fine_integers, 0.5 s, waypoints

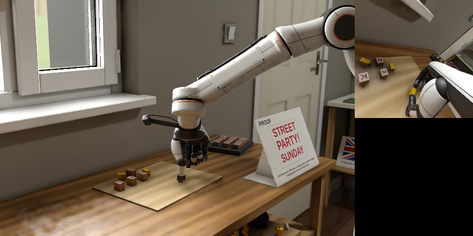R 679 63 769, 1 0 -100, 37 -93 0, 12, tips 25 43 155, 24 91 157, 9 62 105, -14 57 94, -31 55 84. Base. Camera 179 1162 1218, 42 -88 -21, -90 -43 1
67868,6279,76872,-30838,-5837,-94,1227,2454,4279,15502,2447,9101,15710,869,6171,10523,-1412,5740,9389,-3065,5527,8443,0,0,0

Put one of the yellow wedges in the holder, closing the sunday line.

67862,6293,76891,-30837,-5839,-97,446,2455,4618,15324,2533,8400,15556,841,6197,10456,-1412,5740,9289,-2957,5547,8391,0,-7,0
